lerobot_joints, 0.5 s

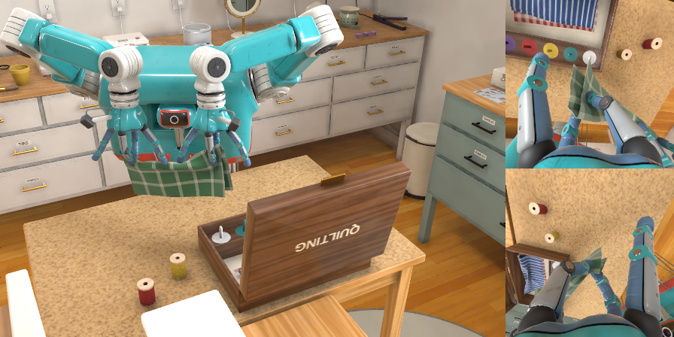R joints 131 38 -99 85 -55 79 72, 469 -43 228, 12 1 -99, -99 11 -12, 0, tips 0 -3 121, 83 0 119, 0 10 120, -76 0 122. L joints 131 53 -103 96 -57 78 53, 470 141 229, 13 1 -99, 98 -12 12, 0, tips 0 1 124, 75 0 122, 0 -10 126, -75 0 122. Torso joints 341. Base. Camera 1482 256 794, -87 -2 -50, -3 100 0
{"right_j1.pos": 130.7, "right_j2.pos": 38.1, "right_j3.pos": -99.1, "right_j4.pos": 84.8, "right_j5.pos": -55.4, "right_j6.pos": 78.7, "right_j7.pos": 72.0, "right_grip.pos": 0, "right_thumb_x.pos": 0.0, "right_thumb_y.pos": -2.6, "right_thumb_z.pos": 121.2, "right_index_x.pos": 83.0, "right_index_y.pos": 0.0, "right_index_z.pos": 118.8, "right_middle_x.pos": 0.0, "right_middle_y.pos": 9.6, "right_middle_z.pos": 119.6, "right_ring_x.pos": -75.7, "right_ring_y.pos": 0.0, "right_ring_z.pos": 122.0, "left_j1.pos": 131.1, "left_j2.pos": 53.0, "left_j3.pos": -103.4, "left_j4.pos": 95.7, "left_j5.pos": -57.4, "left_j6.pos": 78.4, "left_j7.pos": 53.2, "left_grip.pos": 0, "left_thumb_x.pos": 0.0, "left_thumb_y.pos": 0.5, "left_thumb_z.pos": 123.9, "left_index_x.pos": 75.3, "left_index_y.pos": 0.0, "left_index_z.pos": 122.1, "left_middle_x.pos": 0.0, "left_middle_y.pos": -9.6, "left_middle_z.pos": 125.8, "left_ring_x.pos": -75.4, "left_ring_y.pos": 0.0, "left_ring_z.pos": 122.1, "t1.pos": 340.8, "forward.pos": 0.0, "left.pos": 0.0, "turn_left.pos": 0.0}

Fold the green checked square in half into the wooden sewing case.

{"right_j1.pos": 128.2, "right_j2.pos": 29.7, "right_j3.pos": -98.8, "right_j4.pos": 72.7, "right_j5.pos": -55.7, "right_j6.pos": 80.1, "right_j7.pos": 68.7, "right_grip.pos": 0, "right_thumb_x.pos": 0.0, "right_thumb_y.pos": 6.4, "right_thumb_z.pos": 115.1, "right_index_x.pos": 84.7, "right_index_y.pos": 0.0, "right_index_z.pos": 117.4, "right_middle_x.pos": 0.0, "right_middle_y.pos": -0.3, "right_middle_z.pos": 114.1, "right_ring_x.pos": -75.9, "right_ring_y.pos": 0.0, "right_ring_z.pos": 122.0, "left_j1.pos": 127.8, "left_j2.pos": 55.1, "left_j3.pos": -104.4, "left_j4.pos": 91.8, "left_j5.pos": -59.6, "left_j6.pos": 78.7, "left_j7.pos": 47.2, "left_grip.pos": 0, "left_thumb_x.pos": 0.0, "left_thumb_y.pos": -14.2, "left_thumb_z.pos": 114.1, "left_index_x.pos": 75.2, "left_index_y.pos": 0.0, "left_index_z.pos": 122.2, "left_middle_x.pos": 0.0, "left_middle_y.pos": 14.6, "left_middle_z.pos": 109.9, "left_ring_x.pos": -75.2, "left_ring_y.pos": 0.0, "left_ring_z.pos": 122.2, "t1.pos": 340.9, "forward.pos": 0.0, "left.pos": 0.0, "turn_left.pos": 0.0}
